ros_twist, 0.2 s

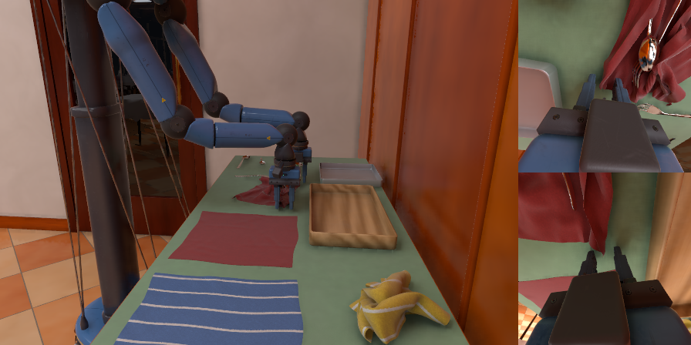R 516 -62 20, 0 0 -100, 100 1 0, 34. L 549 212 20, 0 0 -100, -100 -1 0, 34. Base. Camera 597 -1183 468, -14 95 -29, 99 14 -1

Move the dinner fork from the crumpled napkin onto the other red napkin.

right_twist: {linear: {x: 0.001, y: 0.000, z: 0.053}, angular: {x: 0.00, y: 0.00, z: 0.00}}
right_gripper: {position: 0.034}
left_twist: {linear: {x: 0.001, y: 0.000, z: 0.053}, angular: {x: 0.00, y: 0.00, z: 0.00}}
left_gripper: {position: 0.034}
cmd_vel: {linear: {x: 0.000, y: 0.000}, angular: {z: 0.00}}
